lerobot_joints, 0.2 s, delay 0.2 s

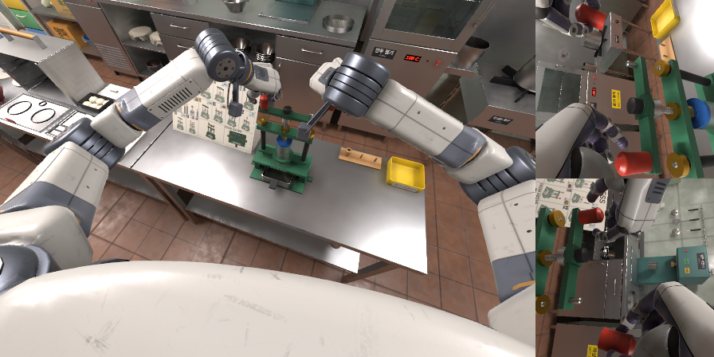R joints 68 28 -64 118 22 -95 15, 579 -84 1174, 49 -45 -74, 75 66 10, 9, tips 18 29 124, 18 61 126, 7 45 63, -10 43 56, -22 42 51. L joints 62 36 -55 101 57 -66 -26, 631 102 1113, 47 16 -87, -32 95 0, 26, tips 15 -18 124, 15 -76 125, 6 -43 75, -10 -40 67, -21 -39 60. Torso joints 807. Base. Head 9 58. Camera 118 11 1504, 52 8 -85, 16 -99 0
{"right_j1.pos": 68.4, "right_j2.pos": 27.7, "right_j3.pos": -64.1, "right_j4.pos": 118.2, "right_j5.pos": 22.3, "right_j6.pos": -95.2, "right_j7.pos": 15.2, "right_grip.pos": 9, "right_thumb_x.pos": 17.9, "right_thumb_y.pos": 28.9, "right_thumb_z.pos": 124.1, "right_index_x.pos": 18.2, "right_index_y.pos": 60.6, "right_index_z.pos": 125.6, "right_middle_x.pos": 6.5, "right_middle_y.pos": 44.8, "right_middle_z.pos": 62.9, "right_ring_x.pos": -10.1, "right_ring_y.pos": 43.0, "right_ring_z.pos": 55.6, "right_little_x.pos": -21.9, "right_little_y.pos": 41.7, "right_little_z.pos": 51.3, "left_j1.pos": 62.3, "left_j2.pos": 35.9, "left_j3.pos": -55.5, "left_j4.pos": 101.0, "left_j5.pos": 56.9, "left_j6.pos": -65.7, "left_j7.pos": -26.0, "left_grip.pos": 27, "left_thumb_x.pos": 15.2, "left_thumb_y.pos": -18.2, "left_thumb_z.pos": 124.2, "left_index_x.pos": 15.1, "left_index_y.pos": -75.6, "left_index_z.pos": 125.2, "left_middle_x.pos": 6.2, "left_middle_y.pos": -43.5, "left_middle_z.pos": 74.6, "left_ring_x.pos": -9.9, "left_ring_y.pos": -40.2, "left_ring_z.pos": 66.5, "left_little_x.pos": -21.1, "left_little_y.pos": -39.4, "left_little_z.pos": 59.9, "t1.pos": 807.1, "forward.pos": 0.0, "left.pos": 0.0, "turn_left.pos": 0.0, "pan.pos": 9.0, "tilt.pos": 58.0}

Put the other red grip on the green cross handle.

{"right_j1.pos": 70.5, "right_j2.pos": 21.4, "right_j3.pos": -74.1, "right_j4.pos": 110.9, "right_j5.pos": 15.1, "right_j6.pos": -90.9, "right_j7.pos": 8.9, "right_grip.pos": 0, "right_thumb_x.pos": 21.0, "right_thumb_y.pos": 51.9, "right_thumb_z.pos": 116.1, "right_index_x.pos": 19.9, "right_index_y.pos": 38.6, "right_index_z.pos": 116.7, "right_middle_x.pos": 6.6, "right_middle_y.pos": 44.8, "right_middle_z.pos": 62.8, "right_ring_x.pos": -10.2, "right_ring_y.pos": 43.3, "right_ring_z.pos": 55.4, "right_little_x.pos": -21.3, "right_little_y.pos": 40.9, "right_little_z.pos": 51.5, "left_j1.pos": 62.3, "left_j2.pos": 35.8, "left_j3.pos": -55.5, "left_j4.pos": 101.0, "left_j5.pos": 56.8, "left_j6.pos": -65.6, "left_j7.pos": -25.9, "left_grip.pos": 28, "left_thumb_x.pos": 14.9, "left_thumb_y.pos": -17.4, "left_thumb_z.pos": 124.4, "left_index_x.pos": 14.8, "left_index_y.pos": -74.8, "left_index_z.pos": 125.4, "left_middle_x.pos": 6.2, "left_middle_y.pos": -43.3, "left_middle_z.pos": 75.0, "left_ring_x.pos": -10.8, "left_ring_y.pos": -40.2, "left_ring_z.pos": 66.2, "left_little_x.pos": -21.5, "left_little_y.pos": -38.8, "left_little_z.pos": 59.5, "t1.pos": 807.8, "forward.pos": 0.0, "left.pos": 0.0, "turn_left.pos": 0.0, "pan.pos": 8.9, "tilt.pos": 58.0}
